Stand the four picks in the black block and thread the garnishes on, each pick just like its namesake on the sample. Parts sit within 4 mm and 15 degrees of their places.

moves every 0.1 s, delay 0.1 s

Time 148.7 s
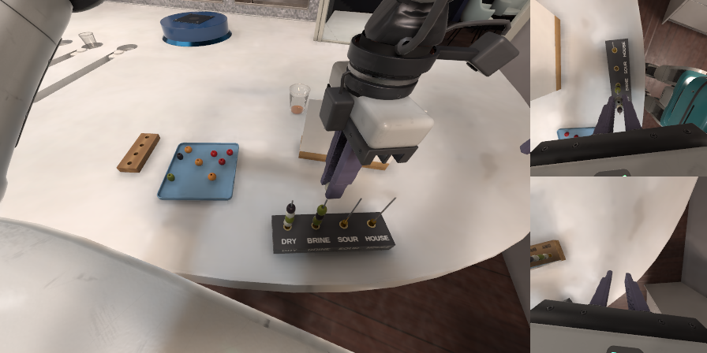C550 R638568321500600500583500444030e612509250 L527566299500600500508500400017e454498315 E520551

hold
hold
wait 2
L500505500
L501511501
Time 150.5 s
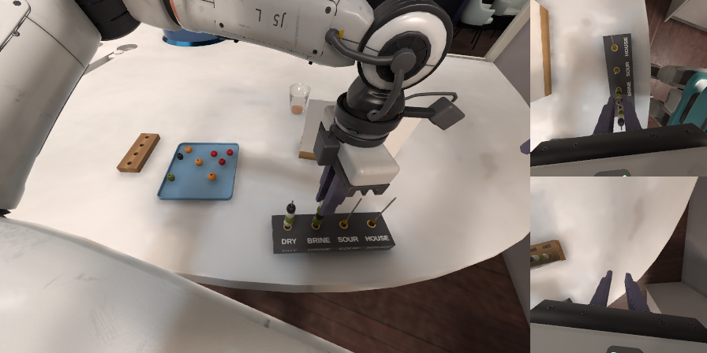C550 R638568321500600500583500444030e612509250 L528581299499600500508500400017e456504318 E520551

L500499500500500500512
hold
L500500500
hold
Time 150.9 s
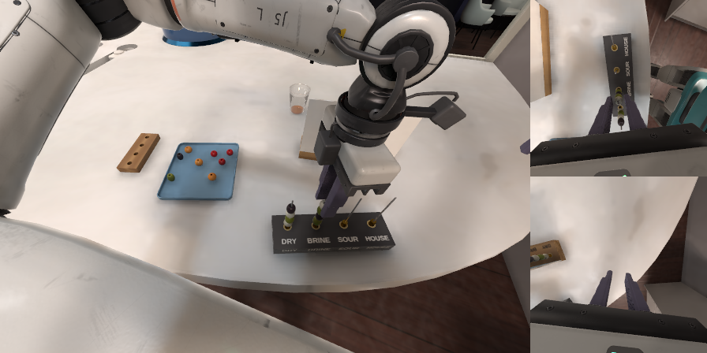C550 R638568321500600500583500444030e612509250 L528581299499600500508500400029e456504318 E520551

hold
hold
L500493500500500500505
L499486500
L497478501e494487495
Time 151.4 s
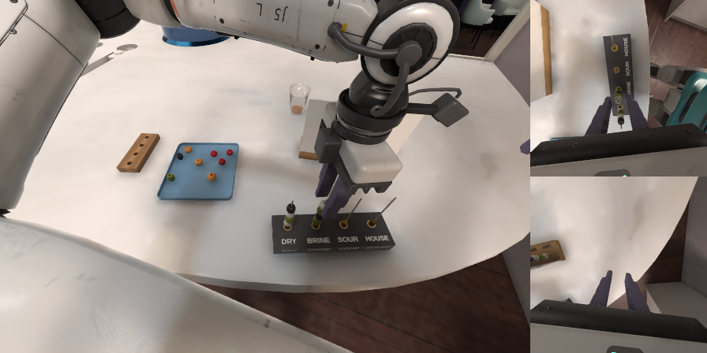C550 R638568321500600500583500444030e612509250 L528578299499600500508500400034e455503318 E520551

L493474504
L481478512
L467488520
L457498525
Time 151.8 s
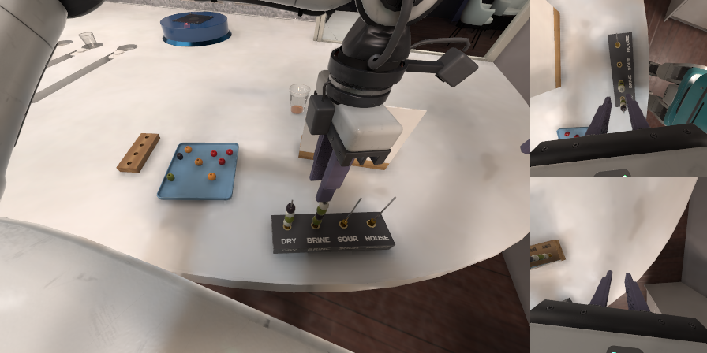C550 R637568321500600500583500444030e612509250 L519569304500600500508500400034e446499317 E520551

L453505528
L453512528500500500500
L454517527
L455520527e456515495
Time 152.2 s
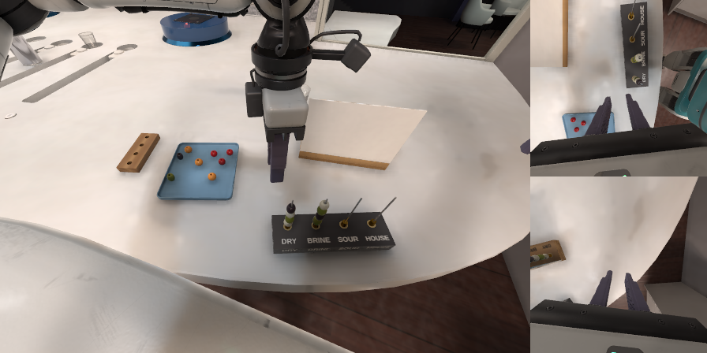C550 R638568321500600500583500444030e612509250 L499573316501600500508500400034e424506318 E520551

L456521527e459515493
L456522526e460518491
L456522526e462519489
L456522526e465518487
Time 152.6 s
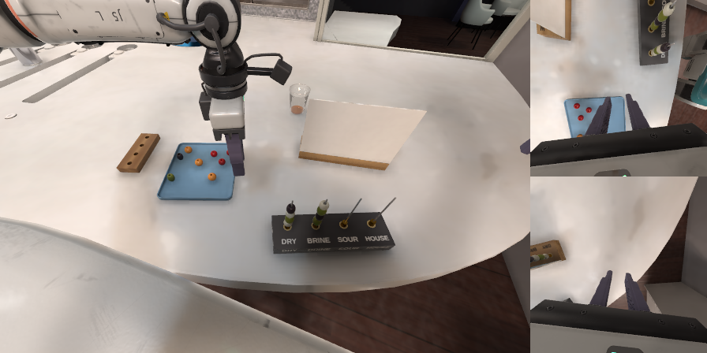C550 R638568321500600500583500444030e612509250 L480583328500600500507500400034e406514315 E520551

L458522526e469517486
L464522522e476515488
L472521517e481512490
L482516511
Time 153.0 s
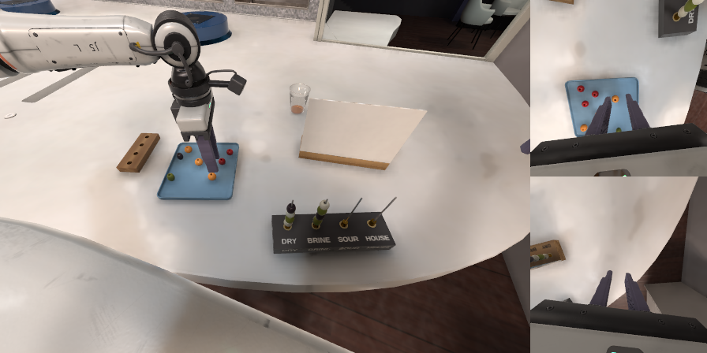C550 R638568321500600500583500444030e612509250 L465593338500600500507500400034e395520309 E520551

L491512505
L498506502
hold
L500500500
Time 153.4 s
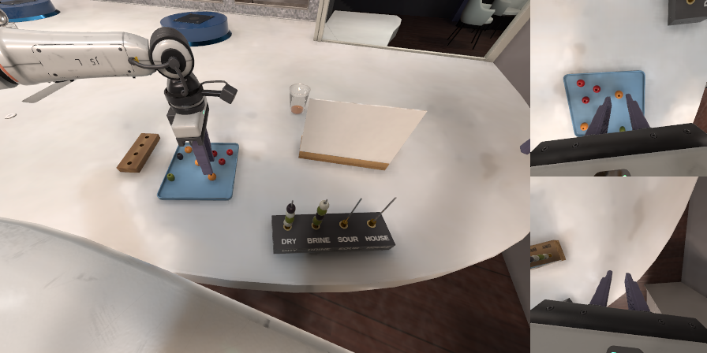C550 R638568321500600500583500444030e612509250 L462596339500600500507500400034e394522309 E520551

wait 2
L500506500
L500514499500500499500
L500521499
L500523500
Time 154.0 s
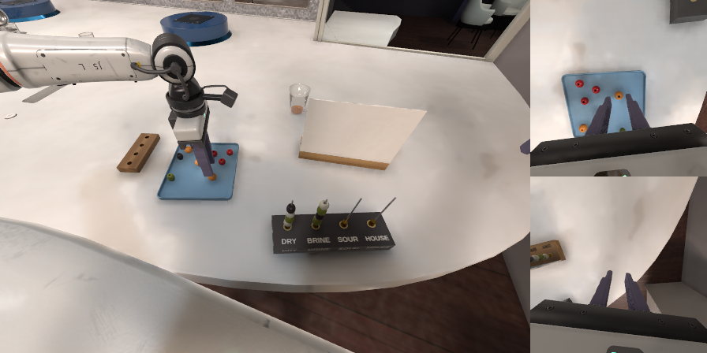C550 R638568321500600500583500444030e612509250 L462600339501600500508500400034e394524309 E520551

L501520500
L500514500
L500507500
hold
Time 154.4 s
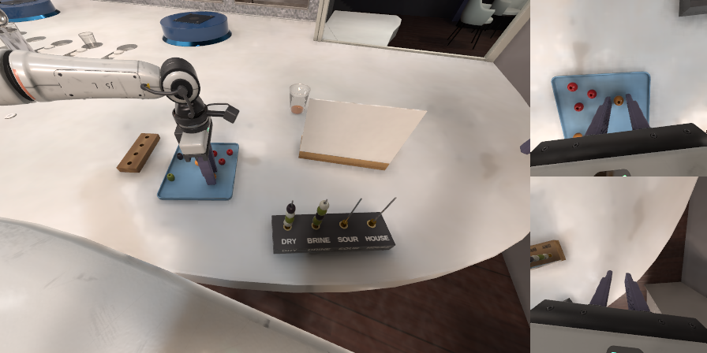C550 R638568321500600500583500444030e612509250 L462608339501600500507500400034e394526310 E520551

hold
hold
L500499500500500500483
hold
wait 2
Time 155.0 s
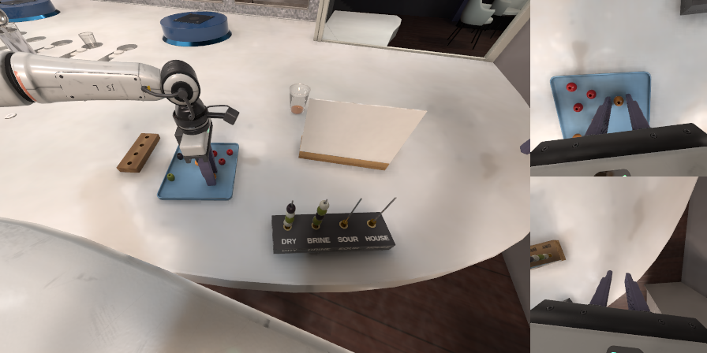C550 R638568321500600500583500444030e612509250 L462608339501600500507500400022e394526310 E520551

hold
hold
L500500500500500500495
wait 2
L500494500
L501486500
L503476498
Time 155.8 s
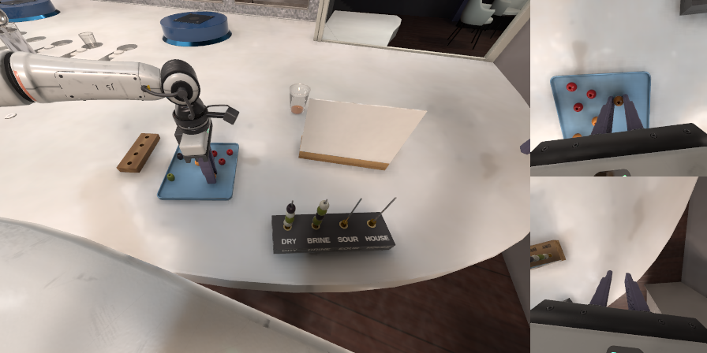C550 R638568321500600500583500444030e612509250 L462606339501600500508500400021e394525310 E520551

L509469496e504487501
L522467490e514482507
L534469483
L542473480
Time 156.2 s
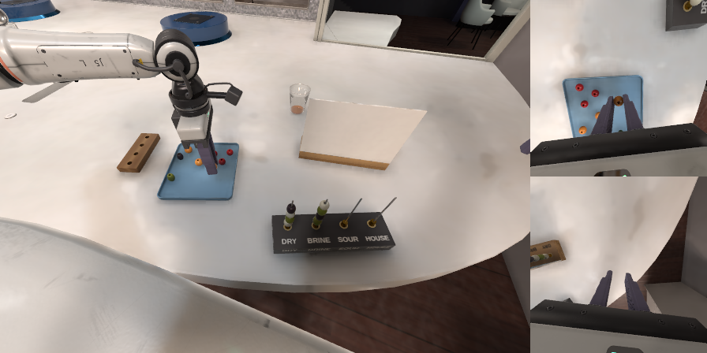C550 R638568321500600500583500444030e612509250 L469593336501600500508500400021e399519312 E520551

L545476479
L545478478
L545478478e540479510
L546478478
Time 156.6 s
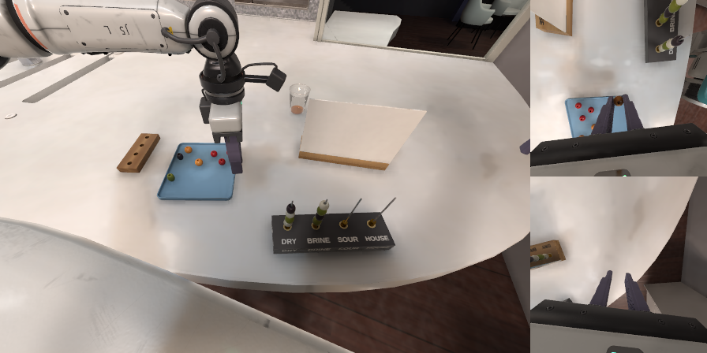C550 R638569321500600500583500444030e612509250 L488582326500600500508500400021e416511318 E520551

L546478478
L546479478500501500500
L546480478
L547483477
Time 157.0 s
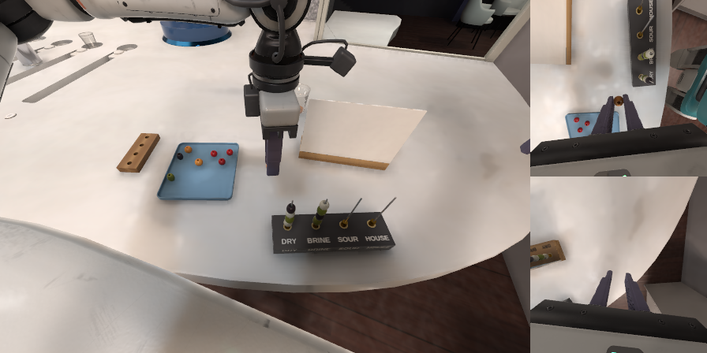C550 R638568321500600500583500444030e612509250 L508573316499600500507500400021e436503319 E520551

L548487477
L549492477e548490491
L548494477
L542496480
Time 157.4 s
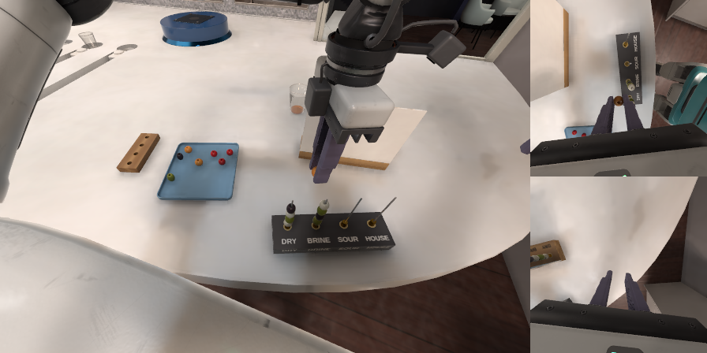C550 R638568321500600500583500444030e612509250 L529568306499600500507500400021e458499315 E520551

L534497484
L523498489
L514499493
L507500497
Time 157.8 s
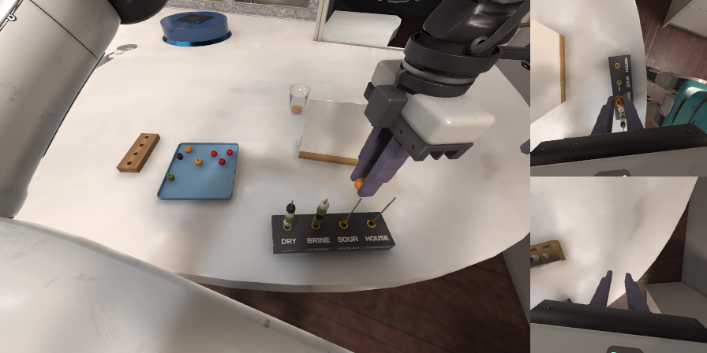C550 R638568321500600500583500444030e612509250 L542566299499600500507500400021e469499311 E520551

hold
hold
hold
hold
hold
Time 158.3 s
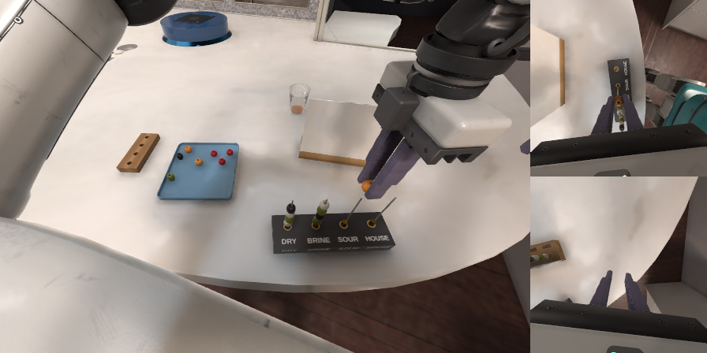C550 R638568321500600500583500444030e612509250 L543566299500600500507500400021e469499311 E520551

hold
L501505501
L502511502
L502516501
L501517501
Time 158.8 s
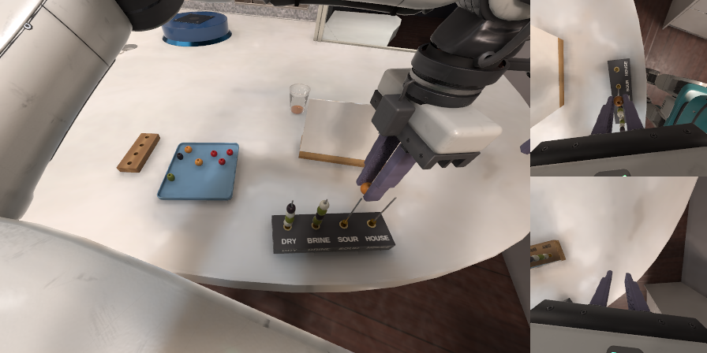C550 R638568321500600500583500444030e612509250 L544570299500600500507500400021e470501312 E520551

L500515500
L500514500
L500520500
L500527500
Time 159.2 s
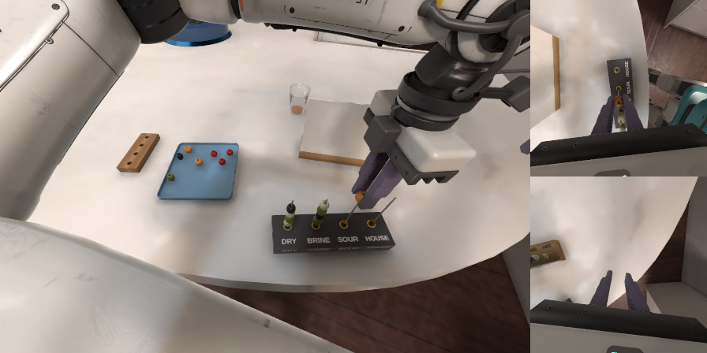C550 R638568321500600500583500444030e612509250 L544578300500600500507500400021e470505313 E520551

L500531500
L500532500
L500529500
L500525500
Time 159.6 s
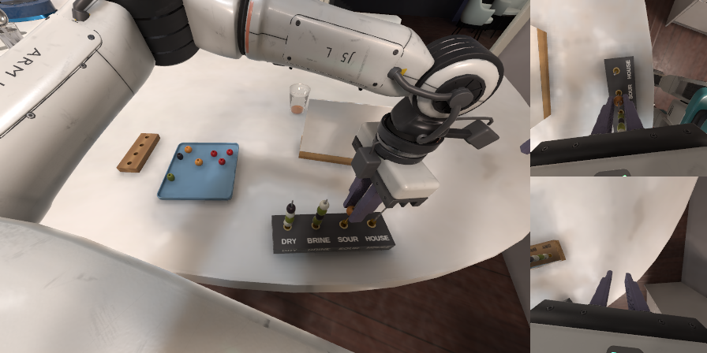C550 R638568321500600500583500444030e612509250 L544591300500600500507500400021e472511315 E520551

L500518500
L500511500
L500505500
L500502500
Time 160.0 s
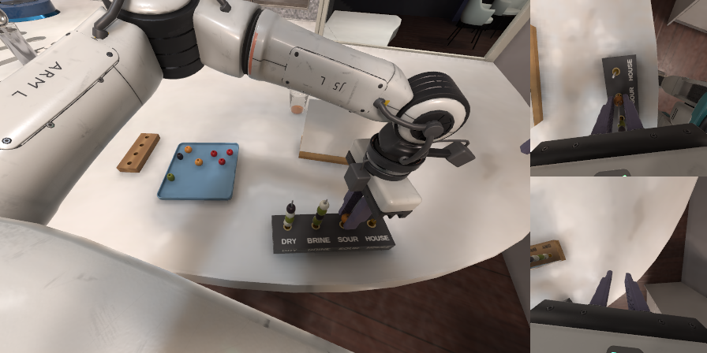C550 R638568321500600500583500444030e612509250 L544597300500600500507500400021e472514316 E520551

hold
hold
L500499500500500500513
hold
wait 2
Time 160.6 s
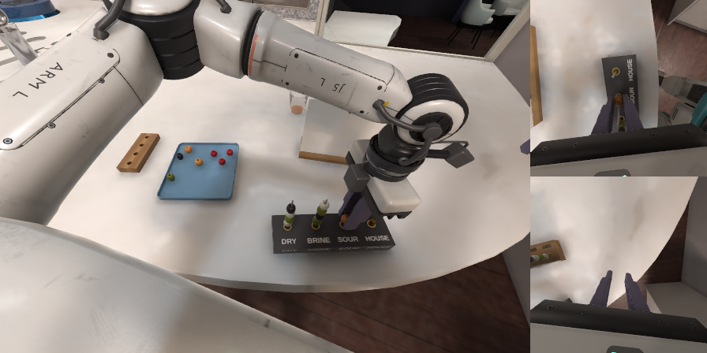C550 R638568321500600500583500444030e612509250 L544597300500600500507500400021e472514316 E520551

hold
hold
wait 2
L500494500500500500497
L500485500
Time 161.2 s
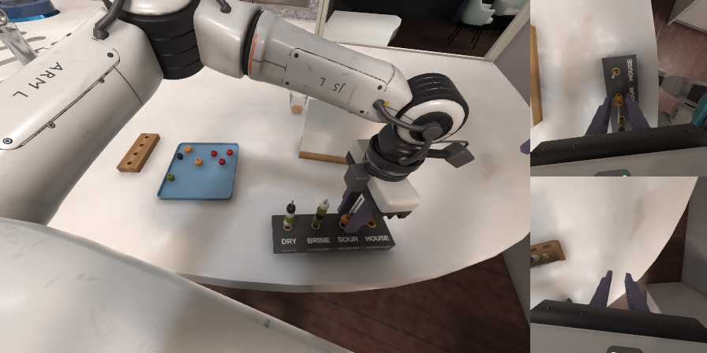C550 R638568321500600500583500444030e612509250 L544596300500600500507500400034e472513316 E520551

L500472500
L500461500
L500455500e497477492
L499456501
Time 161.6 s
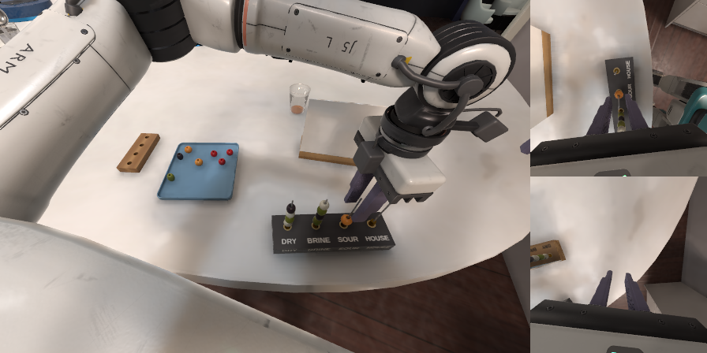C550 R638568321500600500583500444030e612509250 L544580300500600500507500400031e470505314 E520551

L492465505
L484476511
L471487520
L461496527
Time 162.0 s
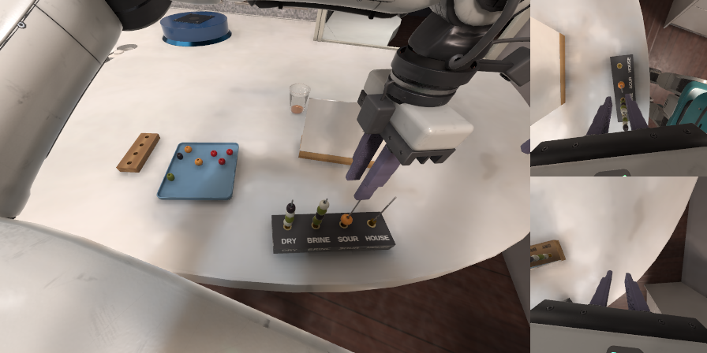C550 R637568321500600500583500444030e612509250 L537569305500600500507500400031e462500315 E520551

L456505531
L455510531
L455513530
L456515530e458510505
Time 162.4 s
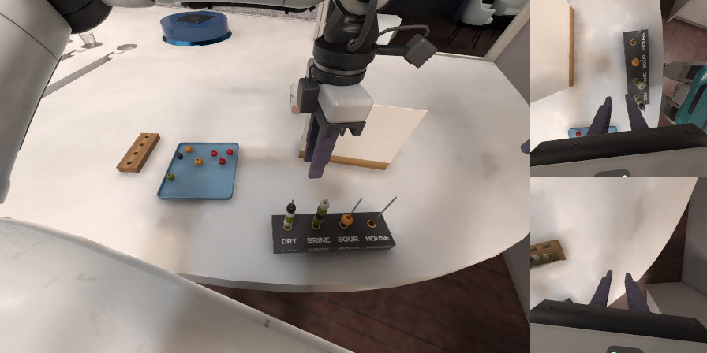C550 R638568321500600500583500444030e612509250 L518572318501600500507500400031e442504320 E520551

L456516530e460510502
L457517530e462511500
L457517530
L457516530
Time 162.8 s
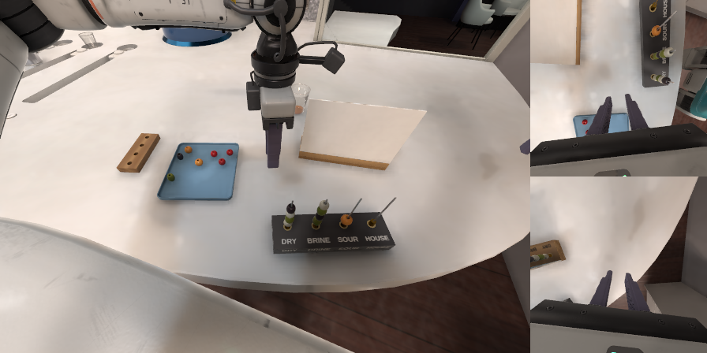C550 R638569321500600500583500444030e612509250 L499580332501600500507500400031e424510320 E520551

L456516529
L456517529500499501500
L457517530
L459517529
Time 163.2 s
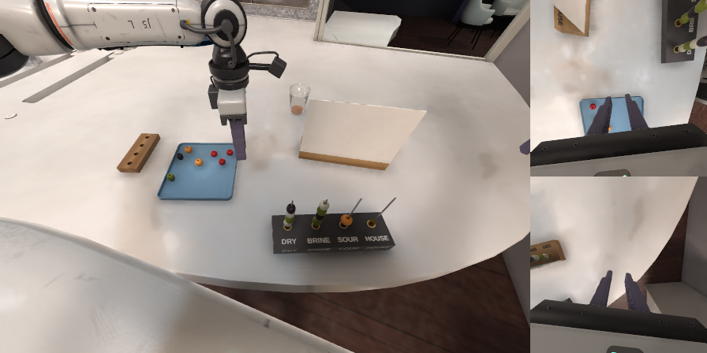C550 R638569321500600500583500444030e612509250 L480587345500600500507500400031e410517317 E520551

L464517525e481507492
L472517519e486507494
L483514512e492507497
L492511505
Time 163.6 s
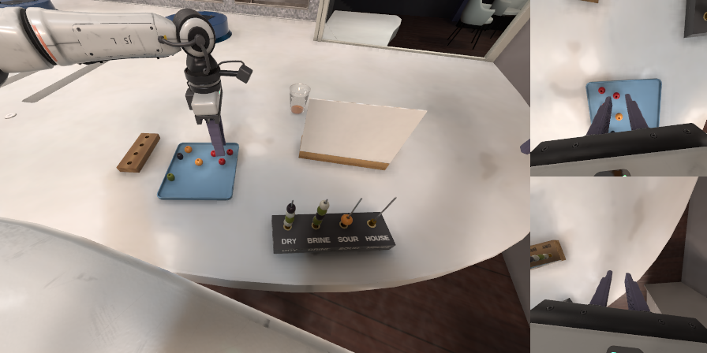C550 R638568321500600500583500444030e612509250 L468594353500600499507499400031e404520315 E520551

L497506502
hold
hold
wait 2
L501503500
